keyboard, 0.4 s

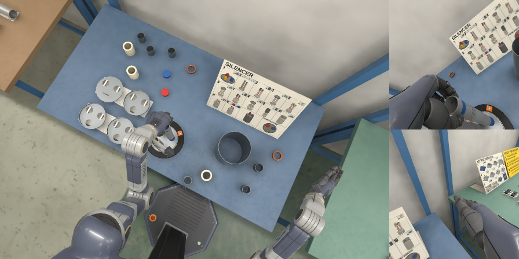R 453 923 12, -8 76 64, 99 0 12, 28, tips 55 104 74, 26 141 100, 4 154 102, -17 145 97, -40 123 85. L -111 954 182, 2 100 -1, -46 0 -89, 28, tips 15 -27 124, 21 -70 125, 4 -69 124, -13 -64 121, -27 -66 109. Base. Camera 1260, 1 98 18, 100 -1 0

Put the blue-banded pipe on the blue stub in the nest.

L> f4 s1 x15
